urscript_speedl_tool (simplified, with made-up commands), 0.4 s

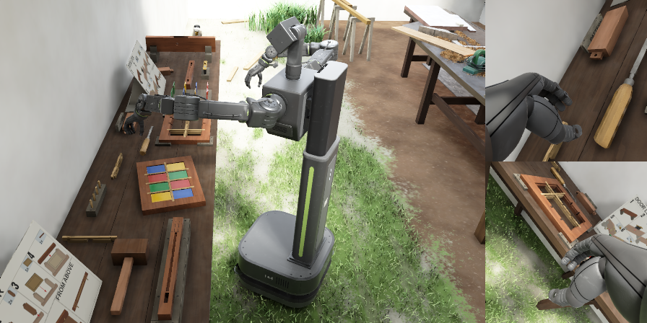R 81 925 2126, 0 100 0, -95 0 -31, 40, tips 13 13 105, 18 65 105, 4 66 105, -11 66 102, -23 68 92. L -459 963 1669, 1 100 0, 89 -1 -46, 31, tips 12 -18 104, 18 -62 105, 3 -62 105, -10 -62 102, -23 -64 92. Base. Camera 1076, 1 55 83, 100 -2 0

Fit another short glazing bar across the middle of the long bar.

right: speedl(in_tool([0.001, 0.001, 0.000, 0.00, 0.00, 0.00]), a=5)
right: rq_move(129)
right: set_thumb([0.000, 0.000, 0.000])
right: set_index([0.000, 0.000, 0.000])
right: set_middle([0.000, 0.000, 0.000])
right: set_ring([0.000, 0.000, 0.000])
right: set_little([0.000, 0.000, 0.000])
left: speedl(in_tool([-0.172, -0.070, 0.070, 0.00, 0.00, -0.88]), a=5)
left: rq_move(156)
left: set_thumb([0.000, 0.000, 0.000])
left: set_index([0.000, 0.000, 0.000])
left: set_middle([0.000, 0.000, 0.000])
left: set_ring([0.000, 0.000, 0.000])
left: set_little([0.000, 0.000, 0.000])
set_base([0.000, 0.000, 0.000])
